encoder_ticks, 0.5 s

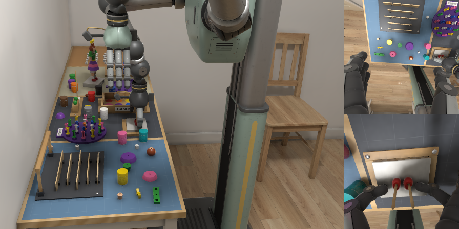R joints 85 6 -118 115 -66 -17 -73, 321 -7 24, 0 0 -100, 0 -100 0, 49, tips 0 -34 129, 23 102 129, 0 32 131, -23 103 129. L joints 149 51 -132 131 -74 30 -109, 403 271 338, 0 0 -100, 0 -100 0, 126, tips 0 76 145, 23 -74 147, 0 -74 147, -23 -74 147. Torso joints 784. Base. Camera 421 1310 723, -16 -88 -44, -99 15 5
3011,2117,704,3360,1299,1854,1214,49,0,-34,129,23,102,129,0,32,131,-23,103,129,3739,2627,550,3535,1206,2393,808,126,0,76,145,23,-74,147,0,-74,147,-23,-74,147,784,0,0,2048

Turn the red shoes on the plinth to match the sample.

3011,2111,708,3345,1299,1861,1206,49,0,-34,129,23,102,129,0,32,131,-23,103,129,3739,2627,550,3535,1206,2393,808,126,0,76,145,23,-74,147,0,-74,147,-23,-74,147,784,0,0,2048
